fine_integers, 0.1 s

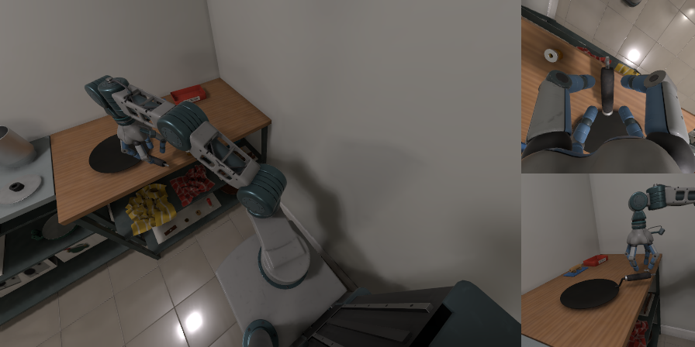R 669 218 109, 0 0 -100, 22 98 0, 66, tips 0 -43 157, 42 0 157, 0 42 157, -42 0 157. Base. Camera 1 123 662, 49 -32 -81, -55 -83 0
66898,21817,10893,3397,31218,-51,6573,0,-4262,15707,4217,0,15715,0,4212,15721,-4211,0,15744,0,0,0

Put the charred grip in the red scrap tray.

67353,21781,8680,3402,31189,61,6607,0,-4266,15703,4261,0,15696,0,4281,15706,-4300,0,15725,-14,1,3
